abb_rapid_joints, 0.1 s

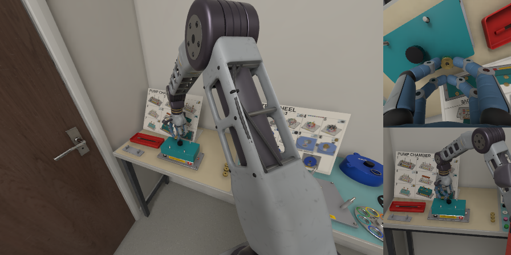R joints -4 36 92 0 52 -22, 885 46 99, 1 0 -100, 89 45 1, 19, tips 18 -17 146, 18 18 146, -18 6 143, -18 -6 142. Torso joints 410. Base. Head -18 33. Camera 296 162 541, 80 -26 -54, -31 -95 0
MoveAbsJ [-4.4,36.0,91.8,-0.1,51.8,-22.3], vmax, fine, tool0;
g_MoveTo 19.0;
Set_thumb [18.1,-17.1,146.3];
Set_index [18.4,17.9,146.2];
Set_middle [-18.4,5.7,142.6];
Set_ring [-18.4,-6.3,142.2];
Set_torso [409.7];
Set_base [0.0,0.0,0.0];
Set_head [-18.3,32.9];

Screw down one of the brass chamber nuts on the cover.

MoveAbsJ [-4.3,35.2,93.1,-0.3,51.3,3.2], vmax, fine, tool0;
g_MoveTo 4.2;
Set_thumb [18.1,-9.2,143.3];
Set_index [18.4,5.9,142.2];
Set_middle [-18.4,2.8,141.1];
Set_ring [-18.4,-2.8,140.7];
Set_base [0.0,-0.1,0.0];
Set_head [-18.1,32.9];
